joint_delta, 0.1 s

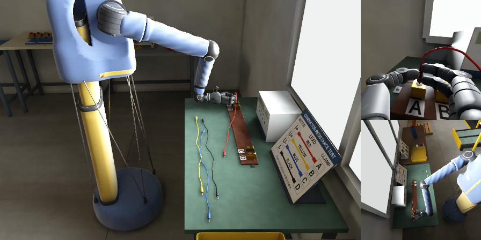R joints 70 -1 -138 76 -63 -94 -68, 859 7 75, 99 -11 -9, -11 -99 2, 3, tips 0 -15 159, 15 9 161, -15 12 162. Torso joints 928. Base. Camera 100 -1806 1066, 16 84 -52, 98 -21 -3

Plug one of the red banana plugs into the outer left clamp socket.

R496494491491505506503497t500514492i500490494m500487493 B500500500
